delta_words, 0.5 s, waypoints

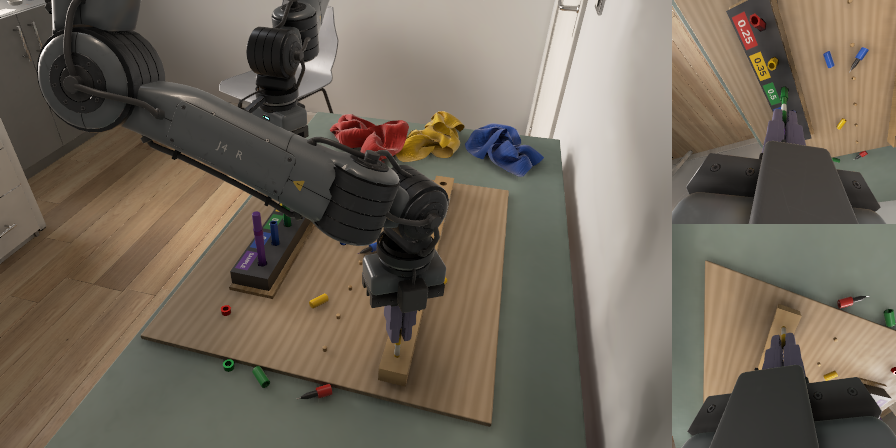R 79 535 490, 0 100 0, -98 0 -22, 7. L -102 461 803, -1 100 -1, 68 0 -73, 7. Base. Camera 1426, -1 59 81, 100 1 0

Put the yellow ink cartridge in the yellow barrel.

R right 0 close 7 L down 23 close 7
